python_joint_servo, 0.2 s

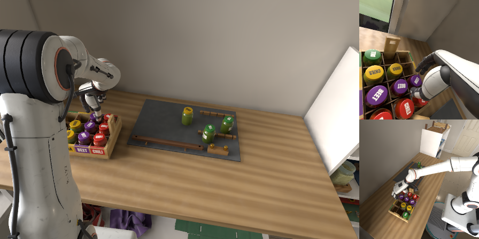R joints -8 19 108 38 37 -84, 635 192 110, -1 3 -100, 69 72 1, 60, tips 22 26 177, 34 107 178, 9 107 178, -14 57 92, -30 56 83. Torso joints 521. Base. Camera -43 -206 743, 74 2 -67, 9 -99 7
arm.servo_j([-0.146, 0.333, 1.877, 0.669, 0.646, -1.461])
arm.gripper.move(0.060)
arm.move_thumb(0.022, 0.026, 0.177)
arm.move_index(0.034, 0.107, 0.178)
arm.move_middle(0.009, 0.107, 0.178)
arm.move_ring(-0.014, 0.057, 0.092)
arm.move_little(-0.030, 0.056, 0.083)
torso.move(0.521)
base.move(0.000, 0.000, 0.000)

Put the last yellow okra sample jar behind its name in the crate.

arm.servo_j([-0.121, 0.299, 1.842, 0.581, 0.720, -1.418])
arm.move_index(0.034, 0.108, 0.178)
arm.move_ring(-0.014, 0.057, 0.094)
arm.move_little(-0.030, 0.056, 0.085)
